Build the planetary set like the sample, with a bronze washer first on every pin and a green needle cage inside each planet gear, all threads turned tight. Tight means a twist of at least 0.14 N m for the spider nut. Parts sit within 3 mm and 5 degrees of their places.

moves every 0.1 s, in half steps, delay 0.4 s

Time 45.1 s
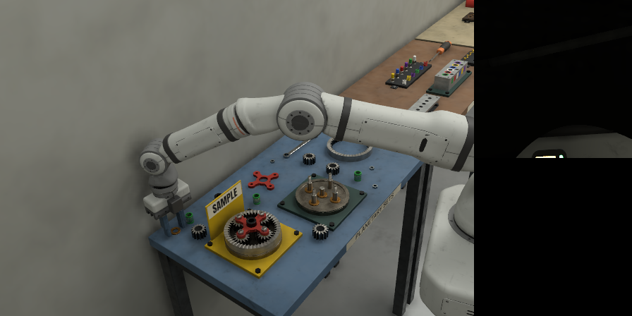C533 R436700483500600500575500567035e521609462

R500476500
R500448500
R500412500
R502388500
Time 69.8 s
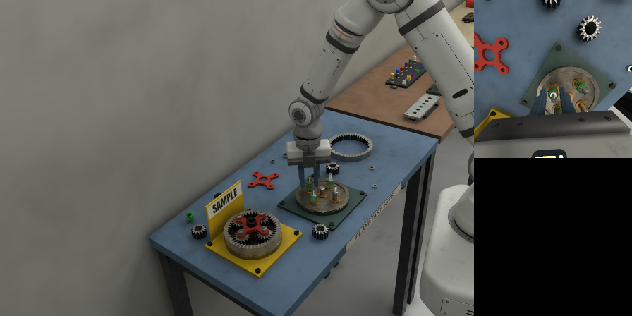C533 R528690508500600500600500494026e568554476

R435432487498488500507
R404468482498480500500
R383498479500474498500
R376510476500472500500
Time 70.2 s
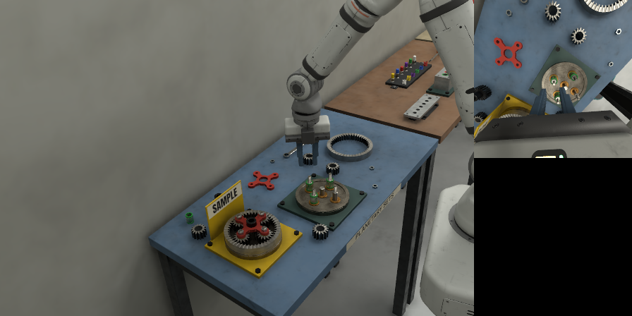C533 R527670507500600501600500495026e578546468

R374512474500474500500
R376512476500474502500
R374514476500474502500
R374514476498474502500
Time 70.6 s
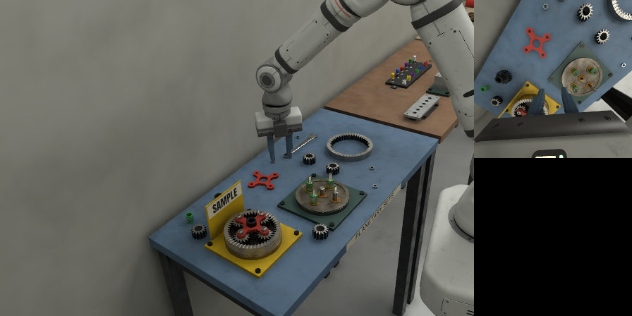C533 R507665503501600500599499510033e572548465

R374514476498474500500
R374514476500472500500
R380522475500472502500
R391536478500474502500
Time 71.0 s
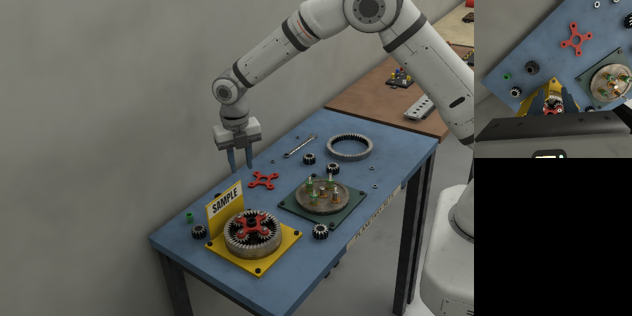C533 R481667498501600500596499529033e556558466

R414558484500480502500
R448586491
R477590496
R494570501
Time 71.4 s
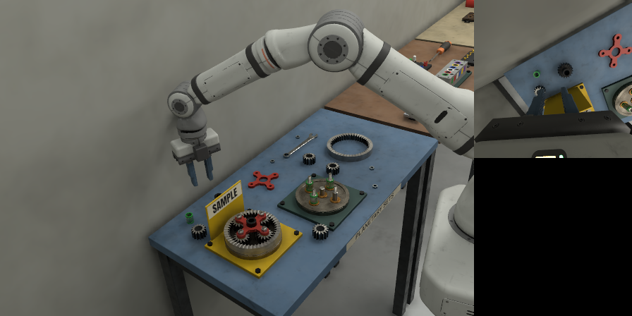C533 R456671493501600500588499547033e539575465

R498540502
R502518502
R502504500
hold
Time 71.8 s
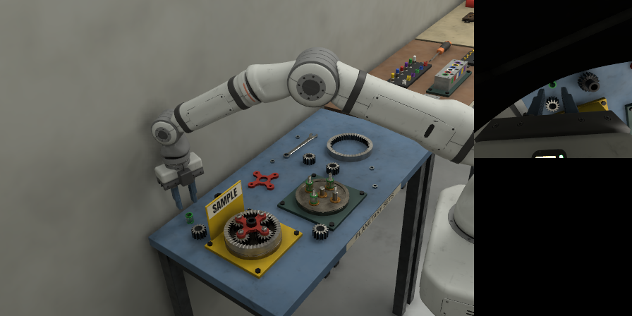C533 R446689491501600500585499553033e528594466

R500498500
hold
R500502500500498500500
R500516498500490500500
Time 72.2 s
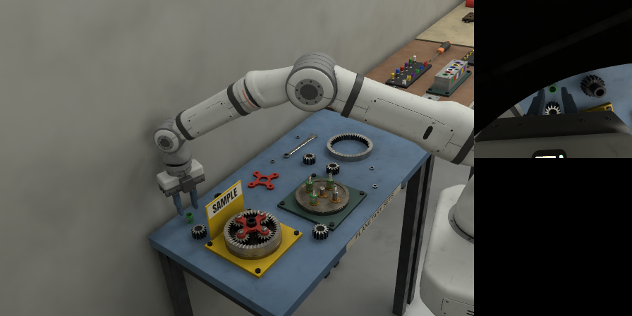C533 R446691492500600500585500552033e527595466

R500532498500484500500
R500536498500486500500
R500526500500494500485
R502514500
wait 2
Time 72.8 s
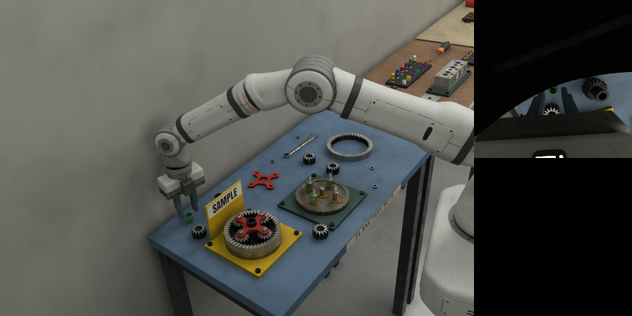C533 R446694491500600500582500557033e527597466

hold
R500498500
R500494500
R500474500500500500497
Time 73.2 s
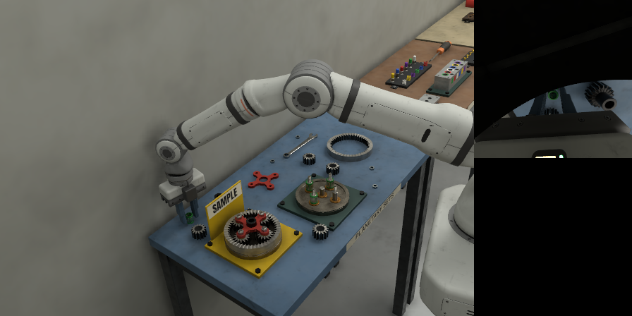C533 R446698491500600500580500560023e526599466

R500446500
R500410500
R502384500
R508374501
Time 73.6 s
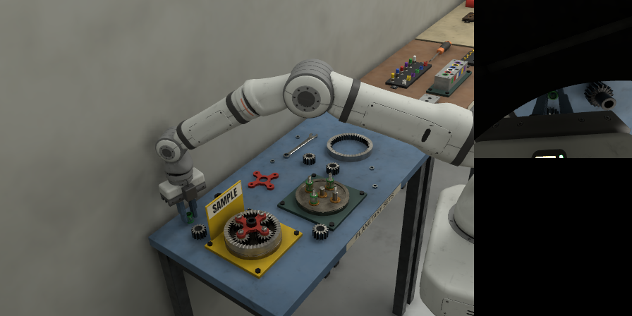C533 R446697491500600500580500560020e526599466

R522382500
R555414501
R589450501
R618484503
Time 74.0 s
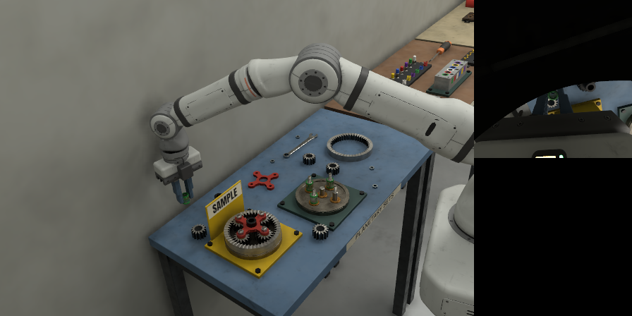C533 R446678491500600500580500560020e529591465

R628502503
R633512504
R634514504
R634514504
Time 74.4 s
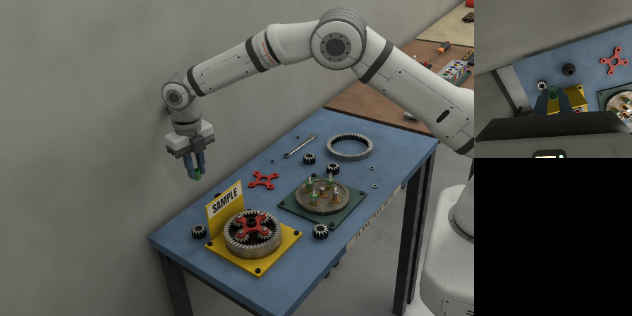C533 R459662492500600500580500560020e540574464

R634512502
R634512502
R634512504
R633512504
